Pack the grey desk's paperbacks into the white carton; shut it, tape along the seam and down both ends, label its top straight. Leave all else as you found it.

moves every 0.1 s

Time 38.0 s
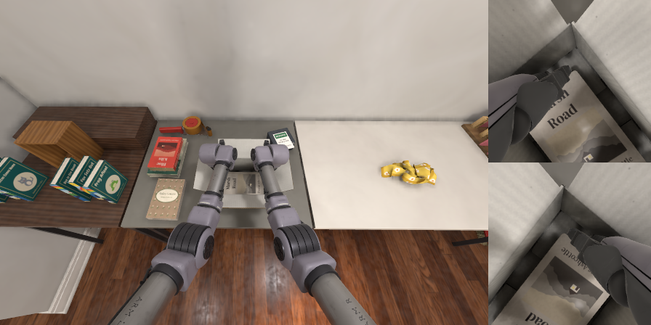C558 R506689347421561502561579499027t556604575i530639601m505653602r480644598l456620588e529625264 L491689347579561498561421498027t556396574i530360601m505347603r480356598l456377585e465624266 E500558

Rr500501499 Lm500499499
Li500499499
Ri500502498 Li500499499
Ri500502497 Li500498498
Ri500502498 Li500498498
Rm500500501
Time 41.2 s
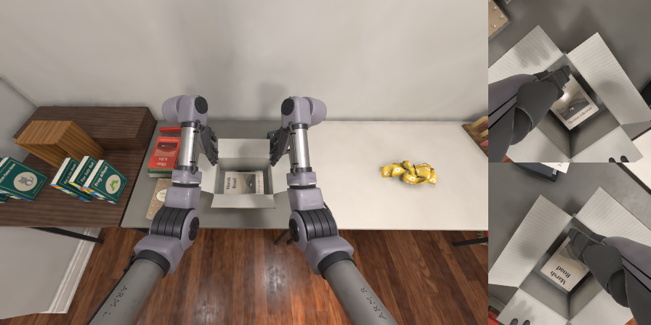C558 R512637353408540502540592499029t556604575i530643597m505653601r480645597l456620588e539617273 L485637354591541498541409498029t556396574i530357597m505347602r480356598l456377585e456615275 E500558

R500500501 B505490512
B508485519
B512479526
B516474533
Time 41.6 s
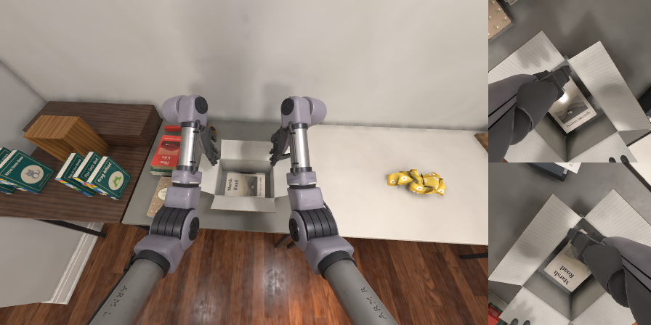C558 R512637354408540502540592499029t556604575i530643597m505653601r480645597l456620588e538616272 L485637354591541498541409499029t556396574i530357597m505347602r480356598l456377585e456615275 E500558

B519469540
B522465546
B524461551
B526457556
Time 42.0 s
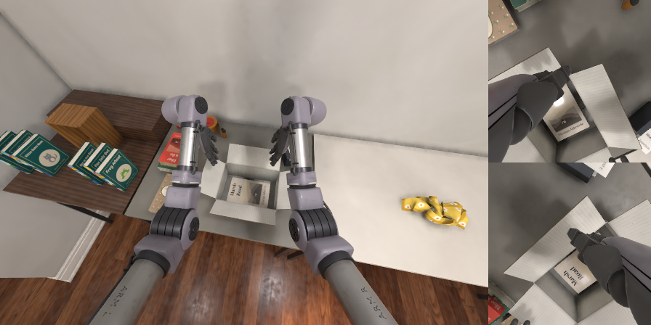C558 R512637354408540502540592499029t556604575i530643597m505653601r480645597l456620588e538616271 L485637354591541498541409498029t556396574i530357597m505347602r480356598l456377585e456615274 E500558

B529453561
B533448567
B534446569
B536444573
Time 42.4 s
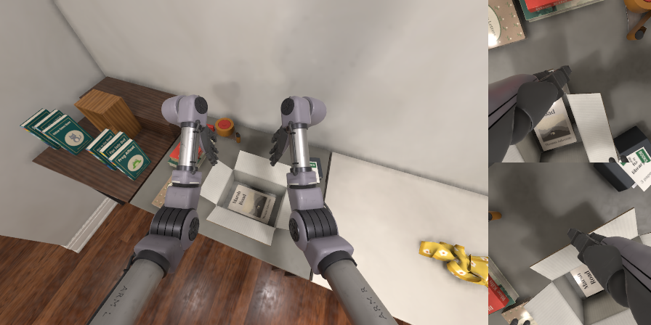C558 R512637354408540502540592499029t556604575i530643597m505653601r480645597l456620588e538616270 L485637354591541498540409498029t556396574i530357597m505347602r480356598l456377585e455616274 E500558

B538442576
B540440579
B542436584
R501499501 B542436584
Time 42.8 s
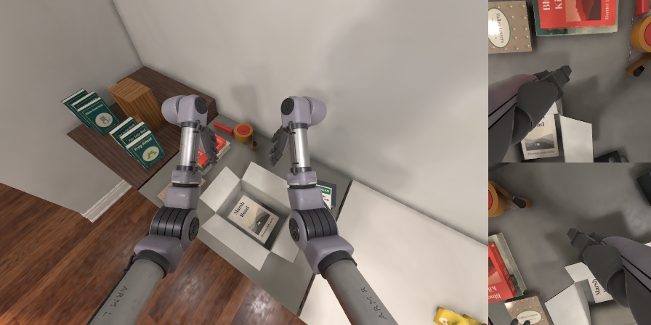C558 R512637354408540502540592499029t556604575i530643597m505653601r480645597l456620588e539616273 L485637354591540498540409498029t556396574i530357597m505347602r480356598l456377585e456616275 E500558

B543434587
B542436585
B543436585
B544434588
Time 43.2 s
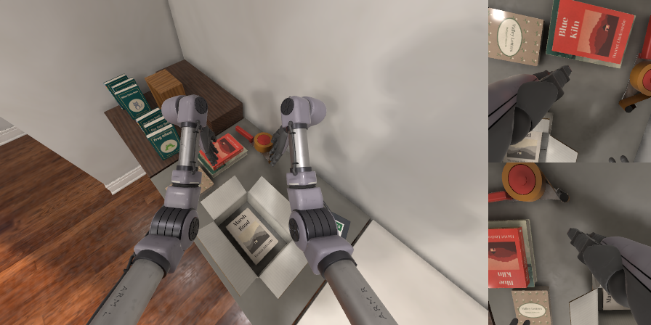C558 R512637353408540502540592499029t556604575i530643597m505653601r480645597l456620588e538616270 L485637354591541498541409499029t556396574i530357597m505347602r480356598l456377585e455615274 E500558

B543434586
B542436583
B541437582
B539441578
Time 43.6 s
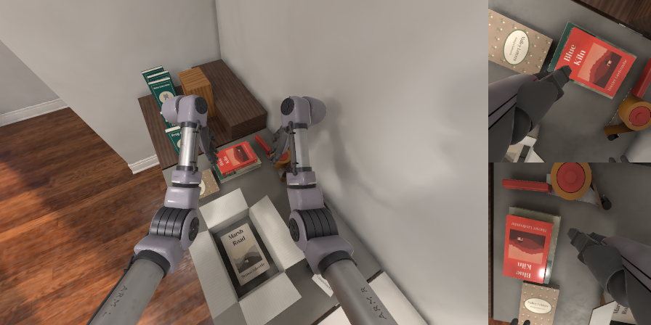C558 R512637354408540502540592500029t556604575i530643597m505653601r480645597l456620588e537616270 L485637354591540498540409498029t556396574i530357597m505347602r480356598l456377585e455616274 E500558

B537443576
B536445573
B533448568
B531451564
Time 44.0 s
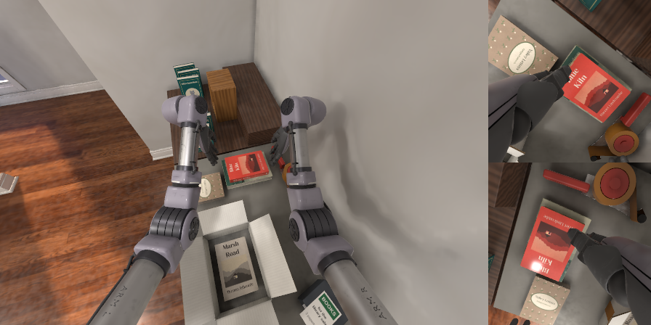C558 R512637354408540502540592500029t556604575i530643597m505653601r480645597l456620588e538616271 L485637354591540498540409498029t556396574i530357597m505347602r480356598l456377585e455616274 E500558

B527455557
B526458554
B522463547
B520467543
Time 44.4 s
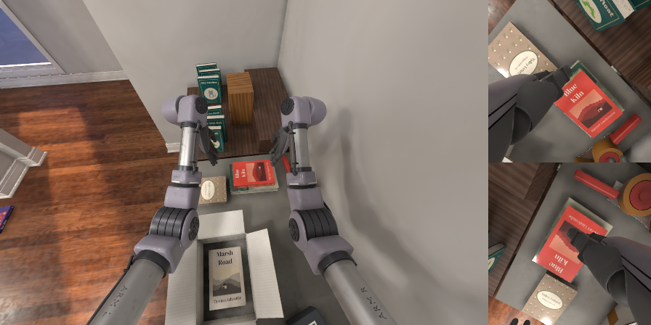C558 R512637354408540502540592500029t556604575i530643597m505653601r480645597l456620588e538616271 L485637354591541498541409498029t556396574i530357597m505347602r480356598l456377585e456615274 E500558

B516473535
B513478529
B510482523
B507487515
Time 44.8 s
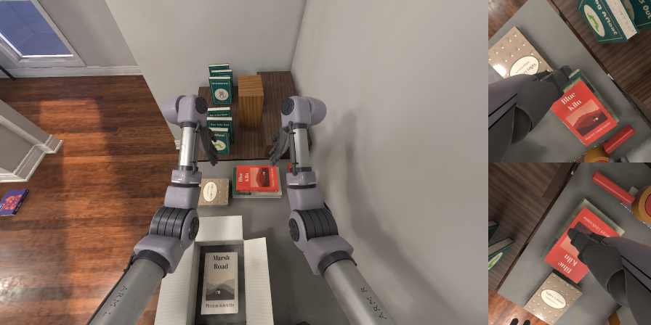C558 R512637354408540502540592500029t556604575i530643597m505653601r480645597l456620588e538616272 L485637354591541498541409498029t556396574i530357597m505347602r480356598l456377585e456615275 E500558

B504493509
hold
hold
hold
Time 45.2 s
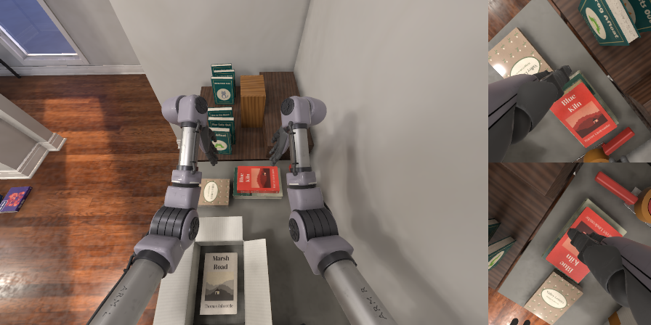C558 R512637354408540502540592499029t556604575i530643597m505653601r480645597l456620588e539616273 L485637354591541498541409498029t556396574i530357597m505347602r480356598l456377585e456615275 E500558

hold
hold
hold
R507510499 L505510499500500499500
R515521499 L510520498500500497500
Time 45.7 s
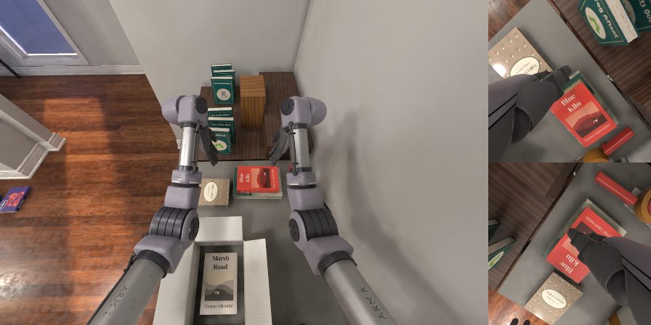C558 R513638354408540502540592500029t556604575i530643597m505653601r480645597l456620588e539617273 L485638354591540498540409498029t556396574i530357597m505347602r480356598l456377585e457616274 E500558

R523532496500500501500 L516531496500501496500
R525535495 L518534495500501496500
R527537494500500501500 L518535495500500496500
R527536494 L517535494500499496500
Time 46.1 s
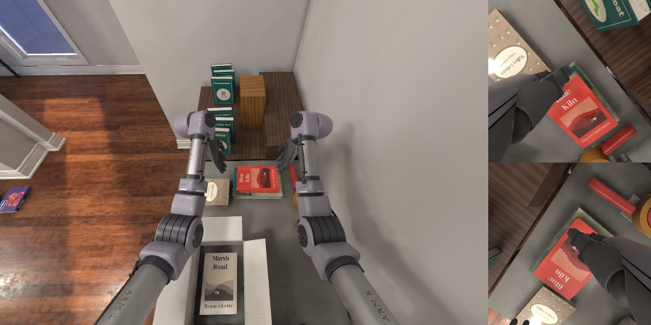C558 R522652352408539502539592500029t556604575i530643597m505653601r480645597l456620588e546623269 L492651352594535497535406498029t556396574i530357597m505347602r480356598l456377585e459620271 E500558

R525532493 L515531493500499496500
R520526494 L513525494500499497500
R512514496 L507515497
hold
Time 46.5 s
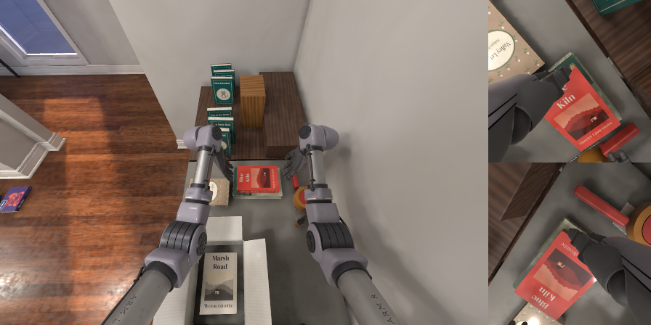C558 R530662349408538502538592500029t556604575i530643597m505653601r480645597l456620588e552627267 L497661350595531498531405499029t556396574i530357597m505347602r480356598l456377585e460624268 E500558

L499500500500500500500
hold
R500500500
hold
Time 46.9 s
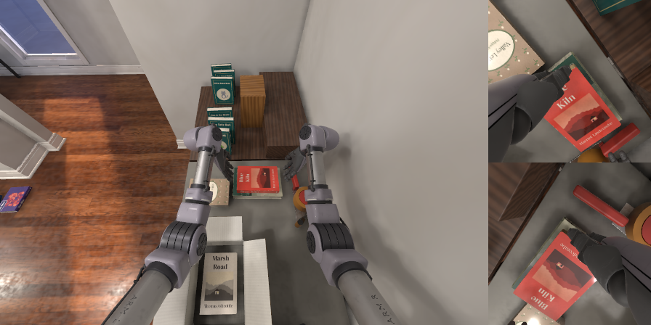C558 R531662349408539502539592500029t556604575i530643597m505653601r480645597l456620588e552627266 L497661350595531498531405499029t556396574i530357597m505347602r480356598l456377585e460624267 E500558

R499505500 L501504500
R498513500 L502513500
R497522500 L503522500
R497526500 L503526500
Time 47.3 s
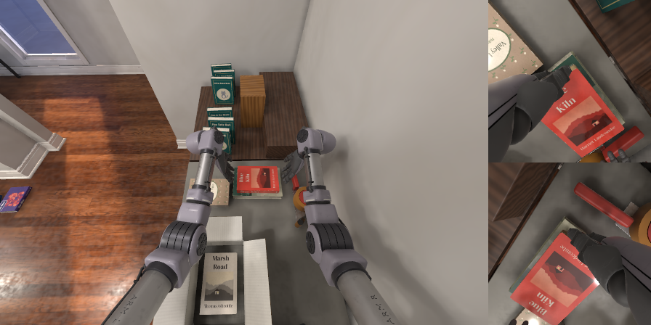C558 R530668349408538502538592500029t556604575i530643597m505653601r480645597l456620588e551627266 L498667350595531498531405499029t556396574i530357597m505347602r480356598l456377585e460624267 E500558

R496527500500501500500 L503526501
R495524500 L504523501
R493517500 L507518500
R490508500 L510508500
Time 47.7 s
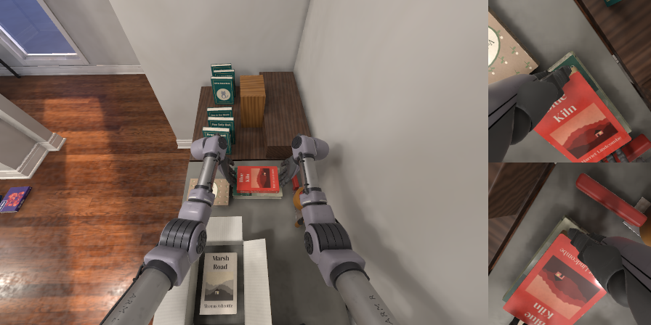C558 R528677349408538502538592499029t556604575i530643597m505653601r480645597l456620588e550627266 L500675350595531498531405499029t556396574i530357597m505347602r480356598l456377585e460623269 E500558

R488502500 L512502500
R489500500 L511500500
R491500500m500499502 L510500500
R493500500m500499502
